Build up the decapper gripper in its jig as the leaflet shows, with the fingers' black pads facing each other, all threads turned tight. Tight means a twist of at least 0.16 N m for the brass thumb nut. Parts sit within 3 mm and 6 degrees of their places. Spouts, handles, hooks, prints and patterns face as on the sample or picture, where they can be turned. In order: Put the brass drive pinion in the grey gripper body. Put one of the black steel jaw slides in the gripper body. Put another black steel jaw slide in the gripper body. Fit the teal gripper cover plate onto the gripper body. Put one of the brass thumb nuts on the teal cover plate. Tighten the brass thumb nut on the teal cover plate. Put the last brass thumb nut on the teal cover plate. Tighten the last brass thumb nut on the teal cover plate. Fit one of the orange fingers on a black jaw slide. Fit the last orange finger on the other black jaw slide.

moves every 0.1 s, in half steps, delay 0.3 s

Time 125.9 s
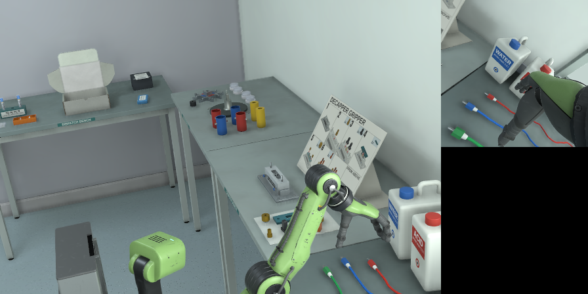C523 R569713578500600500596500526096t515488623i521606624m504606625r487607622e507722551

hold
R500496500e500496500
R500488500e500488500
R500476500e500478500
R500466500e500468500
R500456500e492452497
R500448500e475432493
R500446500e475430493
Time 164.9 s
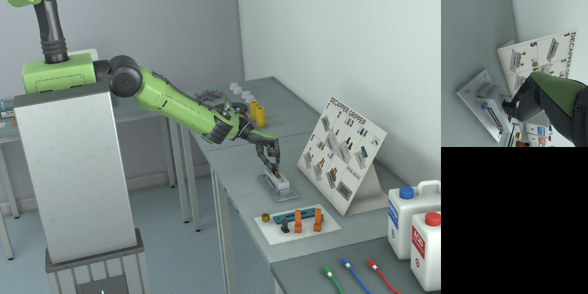C523 R525727729518571432597500526000t515536624i516558625m507545563r490543556e479669686

Rt500503499i500497499
Rt500499500i500501500
Rt500498500i500502500
Rt500497500i500503500
Rt500496500i499504500
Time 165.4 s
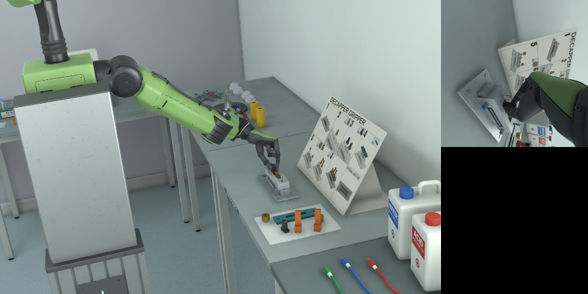C523 R524727729518571432597500526001t515535624i516559625m507545563r490543556e479670686

Rt500495500i499504500m500499505r500498504
Rm500499504r500497506
R500498500m500499508r500497507
R500490500t500499500r500499506e500490500
R500474500m499501504r500500504e500476500
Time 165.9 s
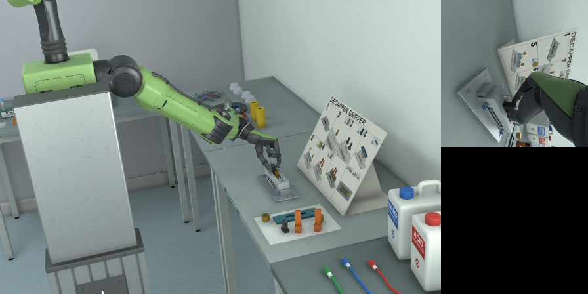C523 R524727729518571432597500526009t515530624i515565625m507544565r490542558e479670686

R500460500m499500502e501462499
R499448499m500500502r500500501e501456499
R499444499m500500502r500500501e503452500
R499450499e501454499
R500456497m500500501e500456500
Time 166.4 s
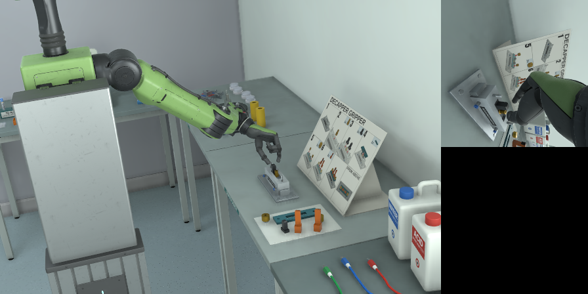C523 R524721729518571432597500526010t515529624i515565625m506543572r490540565e479665686

R500456497m500500501e500456500
R500460500e500458500
R500470500e497464500
hold
hold
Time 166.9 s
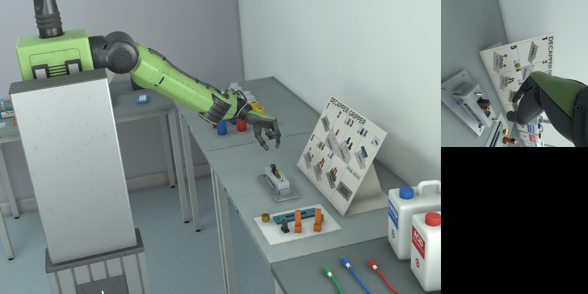C523 R524708729518571432597500526010t515529624i515565625m506543574r490540566e480652686

hold
hold
hold
R498506480497500497500t500499500i500501500
R498514459495498494500
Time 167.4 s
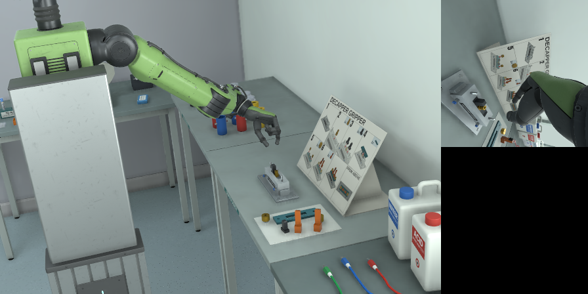C523 R524705729518571432597500526010t515529624i515565625m506543574r490540566e479648686

R499522436492496491500t500499500
R500526419492496488500
R499528409492496488500
R499530406493496490500
R499530406496494490500
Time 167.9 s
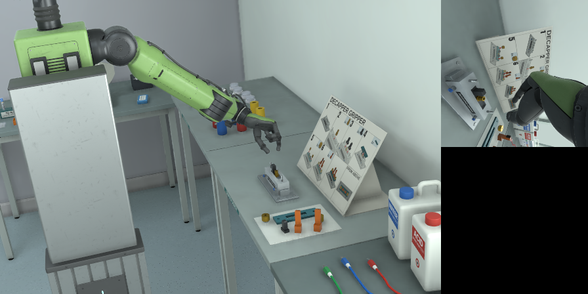C523 R524709719523567429596496528012t515528624i515566625m506543574r490540566e481649679

R500530404499494493500
R500530404500494494500
R500530404501494499500
R500530404503492500500
R500530404503494503500
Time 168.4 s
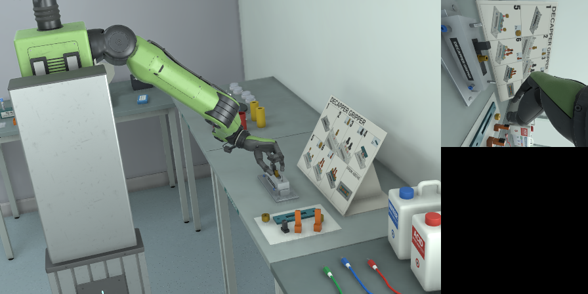C523 R525717693533562429594488533012t515528624i515566625m506543574r490540566e486647660

R501530405505496506500
R502530407505496509500
R502528407504496510500
R502526415502498511500
R499520433502500509500
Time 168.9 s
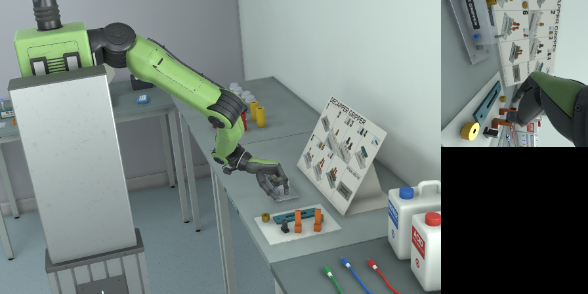C523 R526725667536565433592489538012t515528624i515566625m506543574r490540566e489640642

R500514455501500507500
R500508479
R499502493
hold
R500500500
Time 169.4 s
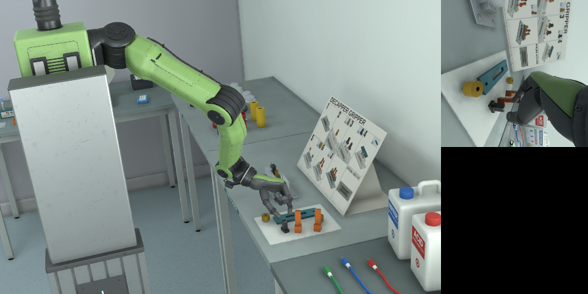C523 R526730649531569435592495539012t515528624i515566625m506543574r490540566e490634631

R500504500
R500516500500502503500
R500528500501504504500t500504500i500496500
R499530501503504506500t500505500i500495500
R500524500i500495500
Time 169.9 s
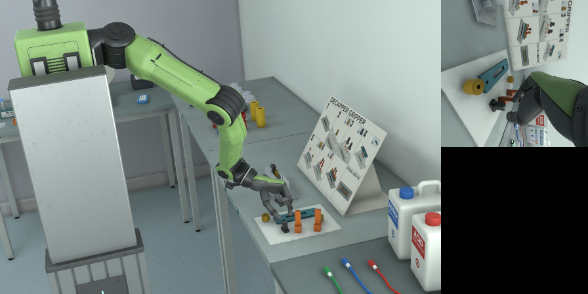C523 R526731648531569434592496539012t515528624i515566625m506543574r490540566e490634631

R500512500500500503500t500504500i501494500
Rt500504500i501494500
Rt500504500i501494500
Rt500500499i500498499
R500500500t501504499i501494498m500500499r500500499
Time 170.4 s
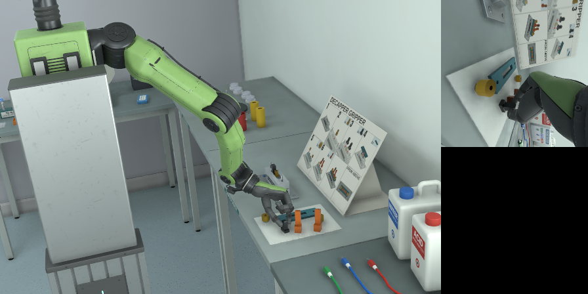C523 R526737648527570434593500537003t515533624i516560626m506543574r490540566e487639631

Rt501509497i502490496m500500497r500500497
Rt501512496i502489496
Rm500500497r500500497
R499496501m500500497r500500497
R498482504500498497500i502489496m500500497
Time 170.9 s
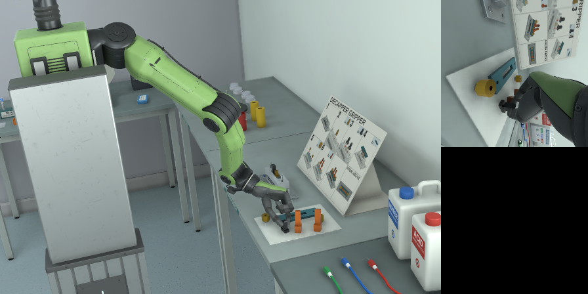C523 R526737648527571434593500537001t515534624i516557625m506543572r490540564e487639631

R498466513499498493500m500500497r500500497
R498456537496498487500
R499454562497500484500i501489496m500500497r500501497
R500456581497500484500
R501458588494502487500m500500497r500501498
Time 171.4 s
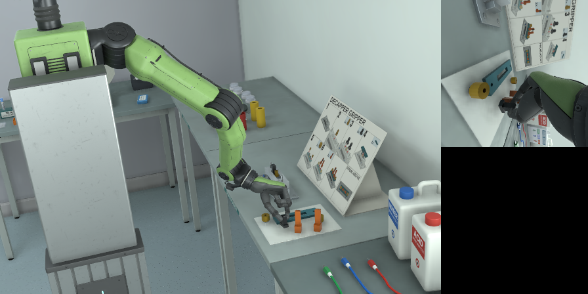C523 R526732650530569434592496538001t515535624i517557625m506544568r490540560e488637631

R502462592492504488500
R505464592492506491500t501511497m500501498r500501499
R505466592495508494500
R503470594496510498500
R503476596497510503500
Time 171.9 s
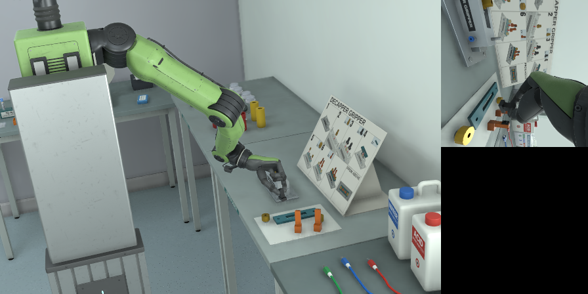C523 R526721673537562430592486537001t515535624i516557625m507544564r490542557e490640643

R503482596500508508500
R505490595504508513500
R505500592508508515500
R504518582512506516500
R505534568513504518500
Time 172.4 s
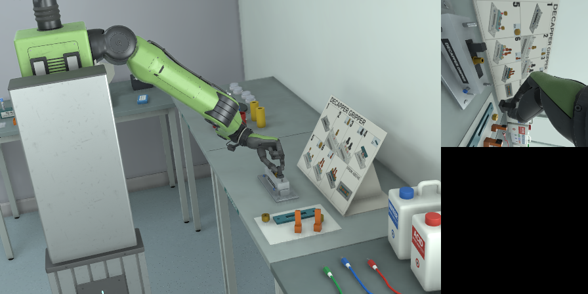C523 R527714699529560426595490529001t515535624i516557625m507545563r490542556e486647662

R502540541512502513500
R500538518511500509500
R501522504
R500506500
hold
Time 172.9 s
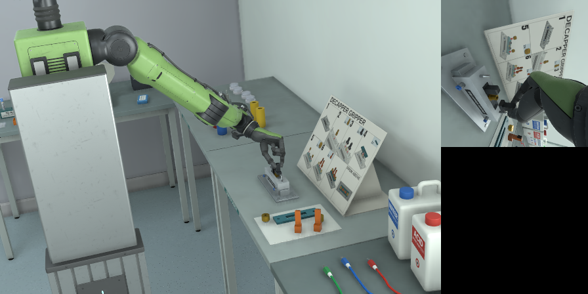C523 R528722717516570431597502524001t515535624i516557625m507545563r490542556e478652680

hold
hold
R500502500
R500506500503500500500
R499506499
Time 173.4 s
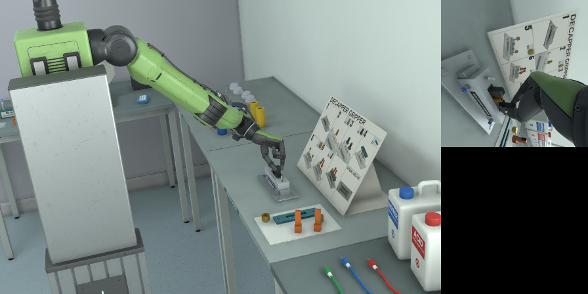C523 R528724717515572432597502524001t515535624i516557625m507545563r490542556e477652681

R499504499
R500502500
R503502500
R503502500
R501502501501498501500
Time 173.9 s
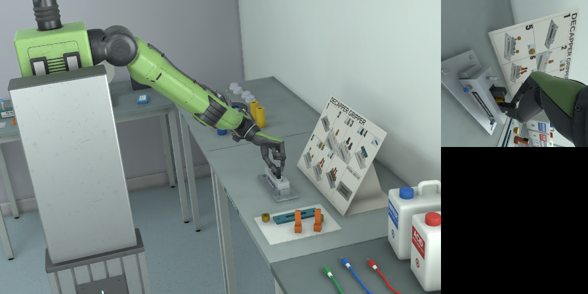C523 R528725717515573433597502524001t515535624i516557625m507545563r490542556e476653681

R500502500
R497502497
R499506499
R499508499501500501500
R500506500
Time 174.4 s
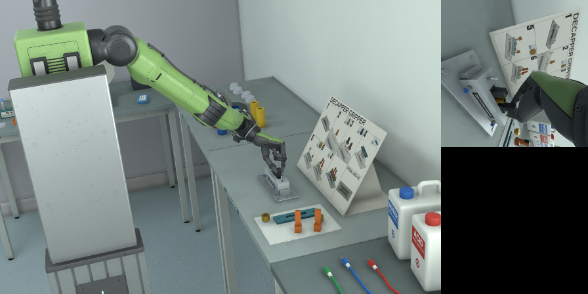C523 R529726717515573434597502525001t515535624i516557625m507545563r490542556e476653681

hold
hold
hold
hold
hold
R500500500
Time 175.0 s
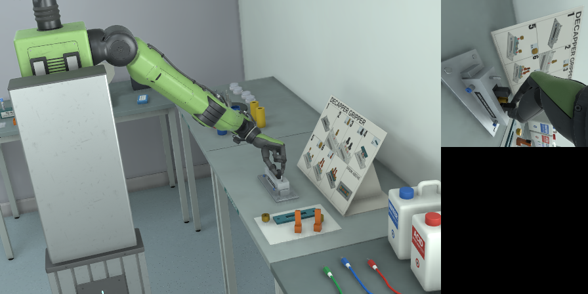C523 R528727717515574434597503525001t515535624i516557625m507545563r490542556e476653681

Rt502511497m500500499r500501499
hold
hold
R500502500t501506498i501494498
Rt500501500i500499500
R500500500t500499500i500501500m500500501r500499501
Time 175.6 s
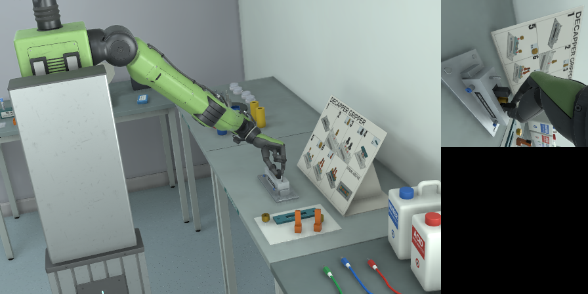C523 R528727717515574434597503525001t515535624i516557625m507545563r490543556e476653681

Rt500498500i500503500
Rt500497500i500504500
Rt500495500i499506500m500500502r500499502
Ri499505500m500501504r500499505
Rm500500505r500498506
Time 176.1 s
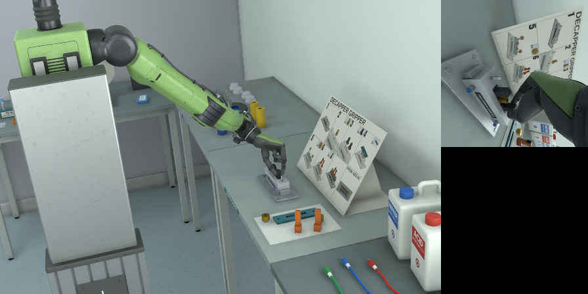C523 R528727717515574434597503525005t515532624i516559625m507545563r490542556e476653681

R500496500t500499500m500499507r500499506
R500478500497500497500t500501500r500499504
R499458501492500494500m500499504r500500503
R499450499491502492500
R499454499492502494500m499500502
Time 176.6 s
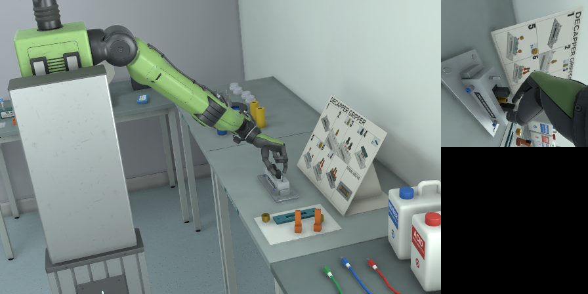C523 R529727717515573434597503525012t515528624i515565625m507544570r490540563e476653681

R499472501
R500490500499500499500t500499500
hold
R499500499
Ri500501500
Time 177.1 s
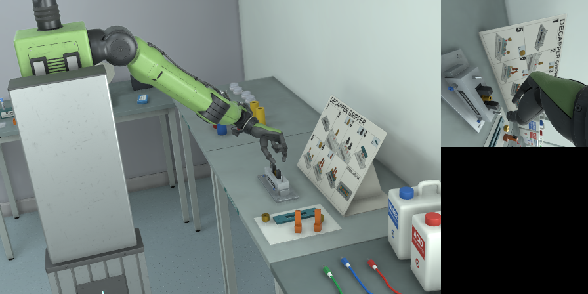C523 R528716717518569430597499524010t515529624i515565625m506543574r490540566e479650680

Rt500496501i499506501
Rt500484502i499519502
Rt500470501i499531500
Rt500466498i500532497
Rt500475496i501521496
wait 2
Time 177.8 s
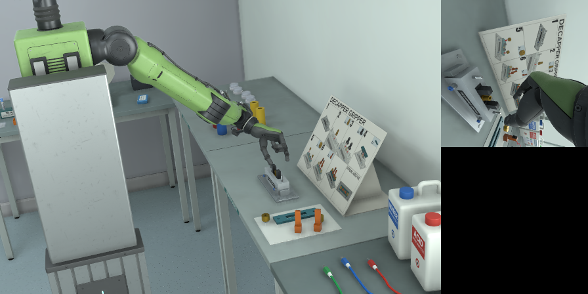C523 R528716717518569430597499524036t515513627i515584628m506544574r490540566e479650680

hold
Ri500501500
B496500494
B485500479
R502500496 B472501460
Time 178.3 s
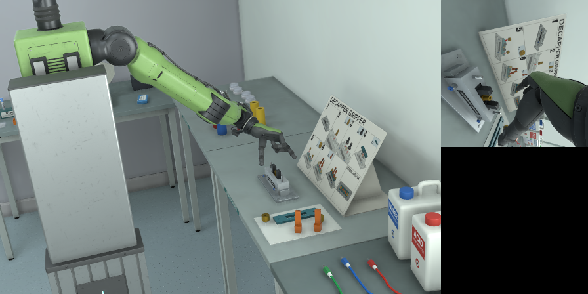C523 R528716717518569430597499524071t515488623i515605624m506544574r490540566e479650680

B464502448
R505498485 B464502449
B471501460
B484500478
R493500517
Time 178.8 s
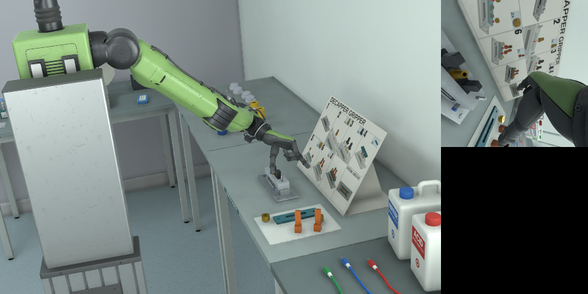C523 R539717692511568428599499514072t515488623i515606624m506544574r490540566e486650659

hold
R498500507
hold
hold
hold
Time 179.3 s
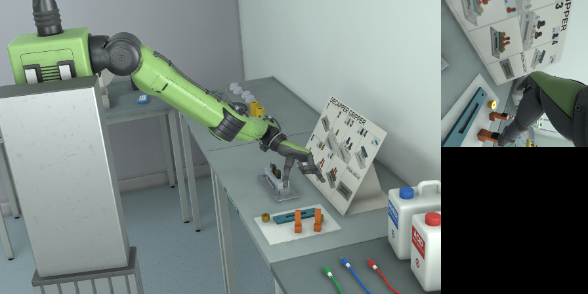C523 R545717672505569427600499506072t515488623i515606624m506544574r490540566e490650644

hold
hold
hold
hold
hold
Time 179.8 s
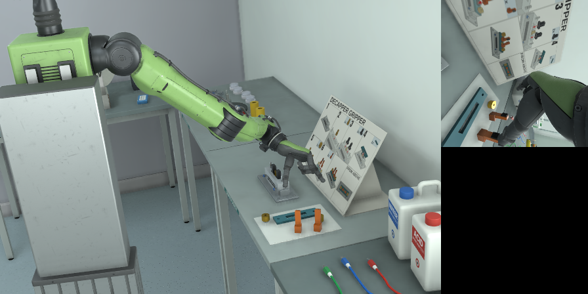C523 R545716671505569427600499507072t515488623i515606624m506544574r490540566e490650644

R496504498501486499500t500506502i500497501
R490510498504470499500t500516502i499489502
R489512494506464500500t500517498i499489501
R491510492506466500500t500512496i500487498
R492510494507466502500t500508491i500489492
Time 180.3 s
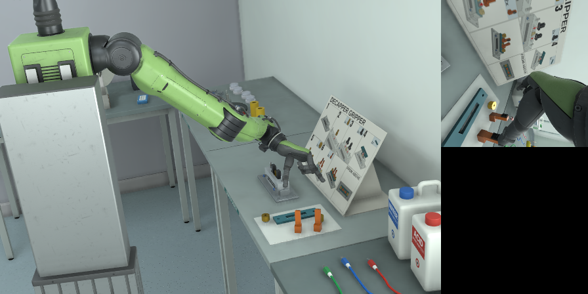C523 R545717671509569428599499511071t515489623i515605624m506544574r490540566e490650642

R492512497508466503500t501510485i501486483
R493512498507466505500t501509494i500494497
R493510495508466506500t500505499i501495498m501500498r500500498
R493510495509468508500t500501495i501498494m501500500r500500501
R493510495508468509500t499501498i500498497r500500501
